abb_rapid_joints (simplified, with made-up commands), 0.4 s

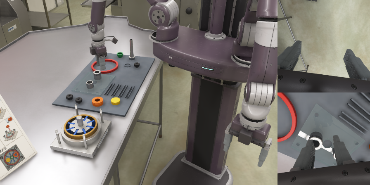R joints 81 35 39 90 2 16 -57, 122 -546 919, 1 0 -100, 43 90 1, 42. L joints 21 26 27 108 0 19 -21, 377 311 993, 0 0 -100, 0 100 0, 94. Torso joints 828. Base. Camera 1026 430 1630, -64 -52 -56, -61 79 -3
T_ROB_R: MoveAbsJ [80.6,34.8,38.8,90.2,2.2,16.2,-57.1], v10, fine, tool0;
T_ROB_R: g_MoveTo 41.8;
T_ROB_L: MoveAbsJ [21.2,26.2,27.0,107.7,0.2,19.3,-21.4], v10, fine, tool0;
T_ROB_L: g_MoveTo 94.0;
Set_torso [827.7];
Set_base [0.0,0.0,0.0];

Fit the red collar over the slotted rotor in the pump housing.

T_ROB_R: MoveAbsJ [94.5,40.3,36.5,84.3,-0.5,19.1,-69.5], v300, fine, tool0;
T_ROB_L: MoveAbsJ [21.2,26.2,27.0,107.7,0.0,19.2,-21.2], v10, fine, tool0;
Set_base [-0.2,0.0,0.0];
